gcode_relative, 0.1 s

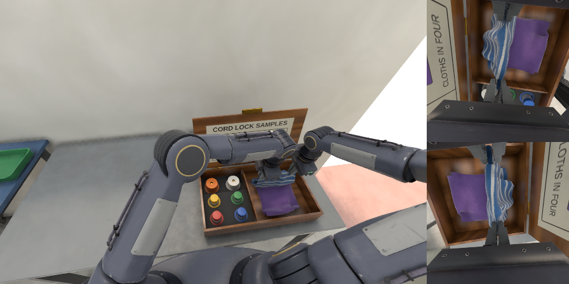R 401 -386 940, 14 0 -99, 99 0 14, 2. L 400 -259 941, 14 0 -99, -99 0 -14, 10. Base. Head -8 47. Camera 51 -14 1545, 67 -9 -73, -14 -99 0

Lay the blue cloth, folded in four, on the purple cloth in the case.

T1 G91 G1 X-15.3 Y-0.1 Z-15.1 A0.0 B1.3 C0.0 S4.6
T2 G91 G1 X-15.8 Y0.1 Z-15.0 A0.0 B1.1 C0.0 S5.0
